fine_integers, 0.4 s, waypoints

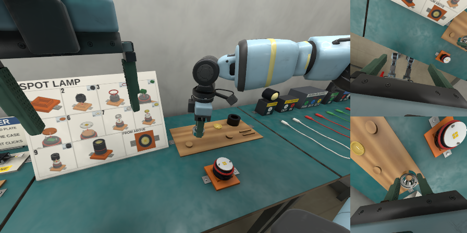R 527 -294 90, 1 1 -100, -83 56 -1, 44. L 431 -12 289, 0 0 -100, 0 -100 0, 110. Base. Camera 238 -42 378, 75 -40 -53, -47 -88 0
52705,-29390,8957,-14617,27650,0,4436,43123,-1166,28891,31409,-7,-16,11000,0,0,0

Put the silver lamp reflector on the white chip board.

43416,-28981,10047,-8147,30275,63,3948,43127,-1165,28895,31413,-6,-8,11000,1,0,0
